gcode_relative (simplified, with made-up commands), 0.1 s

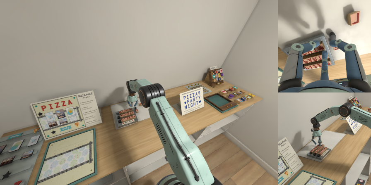R 658 -3 68, 0 1 -100, -78 -63 0, 32, tips 0 -24 146, 21 12 146, -21 12 147. Base. Camera 49 177 736, 73 -30 -62, -38 -93 0

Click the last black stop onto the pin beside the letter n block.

G91 G1 X2.1 Y-7.1 Z-3.3 A0.1 B-0.2 C-2.0 S32.2
